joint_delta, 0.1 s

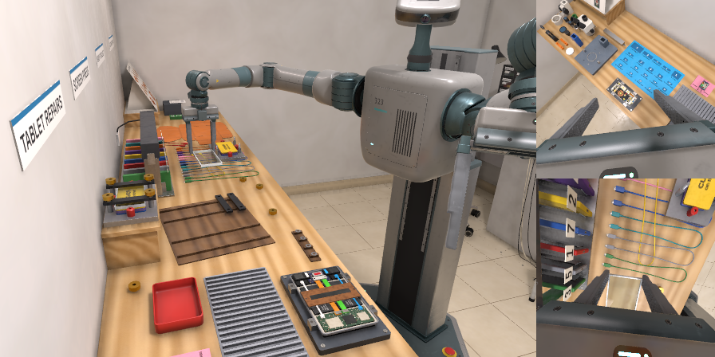R joints 87 92 -85 103 -89 92 -65, 428 -636 876, 0 0 -100, -97 24 0, 75. L joints -13 122 19 108 -84 70 -117, 576 538 1104, 41 25 -88, 52 -85 0, 128. Torso joints 607. Base. Camera 1042 697 1361, -53 -76 -39, -82 57 1

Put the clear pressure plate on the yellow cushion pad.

R509568493466502503407488 L501502502497504503497500 T496 B500500500
